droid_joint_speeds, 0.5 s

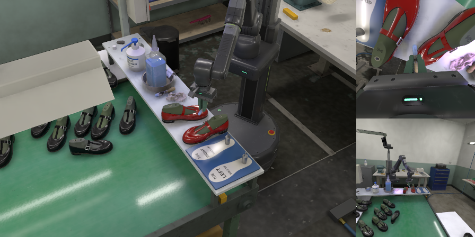R joints -13 49 74 0 59 10, 620 68 83, -3 0 -100, 6 -100 0, 9. Torso joints 497. Base. Camera 1737 716 1243, -59 -42 -69, -57 82 -1

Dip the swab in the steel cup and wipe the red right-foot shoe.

[0.00, -0.01, 0.01, 0.00, 0.00, 0.00, 1.00, 0.000, 0.000, 0.000, 0.000]
